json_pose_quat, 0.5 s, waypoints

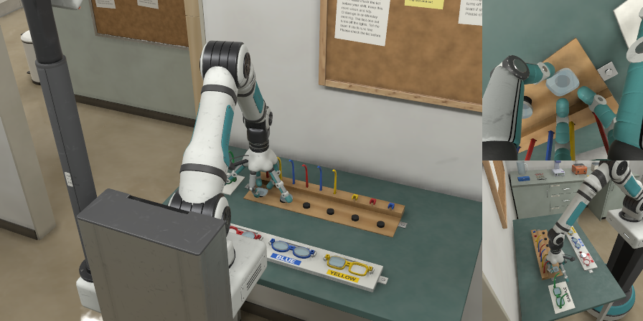R 603 118 31, 1 0 -100, 100 -1 1, 41, tips 0 -29 147, 112 -36 130, 17 23 147, -17 23 147, -110 -36 132. Base. Camera -775 -559 1146, 74 40 -55, 44 -89 -5
{"arm": {"position": [0.603, 0.118, 0.031], "rotation": [0.003, 0.709, 0.705, 0.003], "gripper": 0.041, "thumb": [0.000, -0.029, 0.147], "index": [0.112, -0.036, 0.130], "middle": [0.017, 0.023, 0.147], "ring": [-0.017, 0.023, 0.147], "little": [-0.110, -0.036, 0.132]}, "base": [0.000, 0.000, 0.000]}

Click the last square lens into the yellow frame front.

{"arm": {"position": [0.603, 0.119, 0.031], "gripper": 0.021, "thumb": [0.000, -0.018, 0.147], "index": [0.113, -0.037, 0.129], "middle": [0.010, 0.014, 0.147], "ring": [-0.011, 0.015, 0.147], "little": [-0.112, -0.037, 0.130]}}
